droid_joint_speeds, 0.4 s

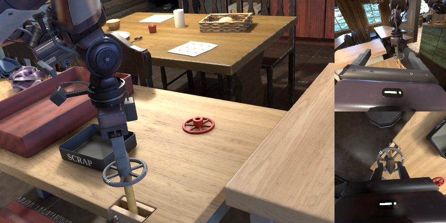R joints -45 138 45 128 -61 18 20, 384 -187 932, 0 0 -100, 53 85 0, 40. L joints 42 56 -40 108 -45 45 -140, 452 48 1073, -10 -99 -7, -96 12 -25, 110. Torso joints 683. Base. Camera 61 -752 1332, 56 70 -44, 73 -67 -13

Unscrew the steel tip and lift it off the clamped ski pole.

[0.01, 0.01, -0.01, 0.00, 0.01, 0.00, -0.10, 1.00, 0.00, 0.00, 0.00, 0.00, 0.00, 0.00, 0.00, 0.00, 0.000, 0.000, 0.000, 0.000]
